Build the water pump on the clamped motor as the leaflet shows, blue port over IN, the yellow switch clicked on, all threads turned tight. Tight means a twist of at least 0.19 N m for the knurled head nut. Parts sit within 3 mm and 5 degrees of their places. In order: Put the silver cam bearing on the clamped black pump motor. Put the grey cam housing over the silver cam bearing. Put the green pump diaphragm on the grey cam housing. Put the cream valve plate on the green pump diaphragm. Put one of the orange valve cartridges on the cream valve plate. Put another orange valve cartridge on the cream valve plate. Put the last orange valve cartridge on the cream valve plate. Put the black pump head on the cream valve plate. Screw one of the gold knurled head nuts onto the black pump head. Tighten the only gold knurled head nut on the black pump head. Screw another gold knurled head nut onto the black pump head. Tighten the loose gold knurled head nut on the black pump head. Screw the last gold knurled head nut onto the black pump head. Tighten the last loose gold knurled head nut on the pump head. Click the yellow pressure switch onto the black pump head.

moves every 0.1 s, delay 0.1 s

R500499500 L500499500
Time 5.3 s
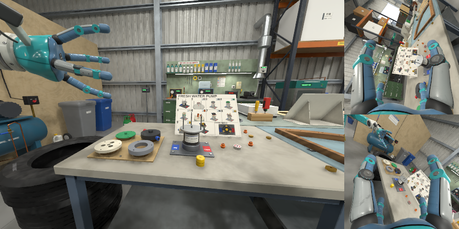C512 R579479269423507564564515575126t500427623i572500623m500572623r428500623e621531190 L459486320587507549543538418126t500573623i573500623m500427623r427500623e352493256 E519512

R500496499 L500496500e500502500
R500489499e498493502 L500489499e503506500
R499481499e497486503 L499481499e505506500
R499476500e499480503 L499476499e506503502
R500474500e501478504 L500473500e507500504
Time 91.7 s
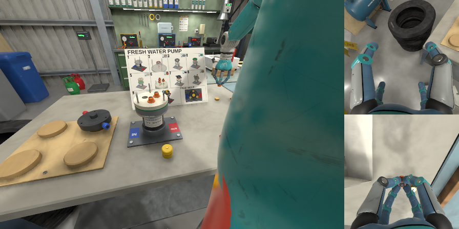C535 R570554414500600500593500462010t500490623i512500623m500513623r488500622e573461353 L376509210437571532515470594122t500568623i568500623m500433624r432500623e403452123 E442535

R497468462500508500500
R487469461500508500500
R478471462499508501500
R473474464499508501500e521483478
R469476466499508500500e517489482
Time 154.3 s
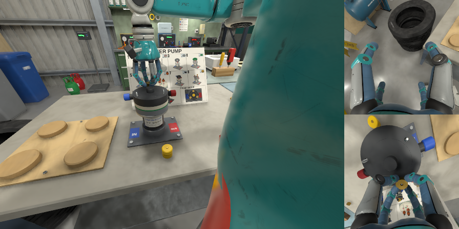C535 R478533347500600500464500593019t500483622i517500623m500516622r484500622e550482358 L376509210437571532515470594122t500568623i568500623m500433624r432500623e403452123 E442535

R500498500501551500500t500512494i481500490m500482490r515500492
R500498500501552500500t500510495i483500491m500484491r513500493
R500498500500552501500t500512494i481500490m500482490r515500492
R500498501500552501500i480500489m500481489r516500491
R500498501501552500500
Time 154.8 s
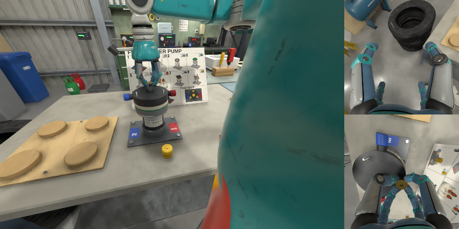C535 R478533347500600500557500582019t500484622i516500622m500516622r484500622e550484358 L376509210437571532515470594122t500568623i568500623m500433624r432500623e403452123 E442535

R500498501501552500500
R500497501500552500500
R501497501500551501500
R501498501501551501500
R501498501501552500500
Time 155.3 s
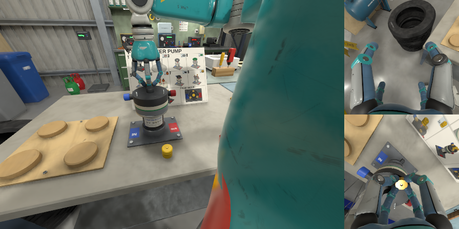C535 R478533346500600500600500498019t500484622i516500622m500516622r484500622e550486357 L376509210437571532515470594122t500568623i568500623m500433624r432500623e403452123 E442535

R501497501500552500500
R501497501500552500500
R501498501501552500500
R501498501501552500500
R501497501500552500500
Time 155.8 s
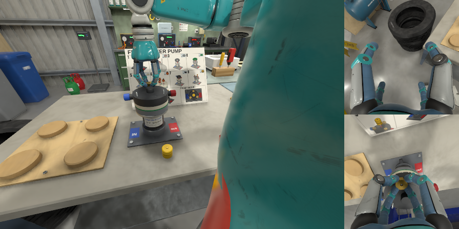C535 R478533347500600500554500416019t500484622i516500622m500516622r484500622e549488357 L376509210437571532515470594122t500568623i568500623m500433624r432500623e403452123 E442535

R501497501500548500500
R501498501501537500500
R501498501501526500500
R501497501500519500500e500497501
R501497501500514500500e501492502
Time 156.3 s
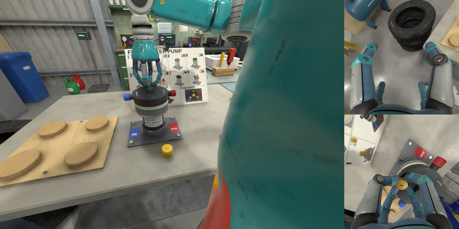C535 R478533347500600500489500401019t500484622i516500622m500516622r484500622e549489357 L376509210437571532515470594122t500568623i568500623m500433624r432500623e403452123 E442535

R501498501500508500500
Ri480499489r516499492
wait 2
Rt500507497i487499494m500487494r510499496
Rt500501499i498500499m500498499r502500499
Rt500499500i501500500m500501500r499500500
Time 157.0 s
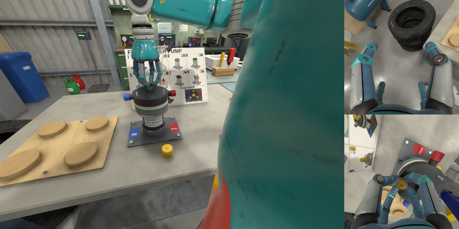C535 R478533347500600499480499402020t500484622i517500623m500517623r483500622e549488357 L376509210437571532515470594122t500568623i568500623m500433624r432500623e403452123 E442535

Rt500497500i502500500m500502500r498500500
Rt500496500i503500500m500502500r497500500
Rt500495500i506500499m500504499r496500499
Rt500496500i505500500m500505499r495500500
R501499499t500497501m500504500
